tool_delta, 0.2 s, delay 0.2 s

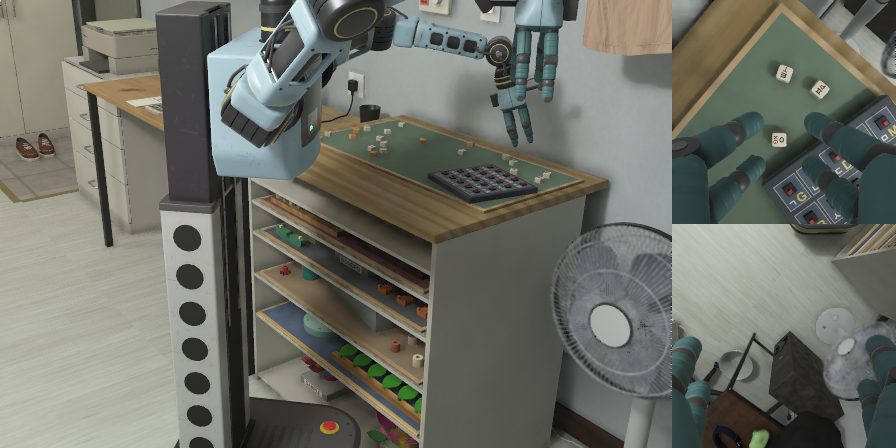R 291 239 1116, 0 100 0, 15 0 99, 112, tips 19 -66 131, 19 66 131, -19 66 131, -19 -66 131. L 470 526 1825, 33 94 -8, -22 0 -97, 27, tips 19 22 131, 19 -22 131, -19 -22 131, -19 22 131. Base. Camera 636, 0 39 92, 100 -1 0

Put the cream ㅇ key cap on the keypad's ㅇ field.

R500500500500500500500 L489495547500500500499t500500499i500500500m500500500r500500500 B500500500
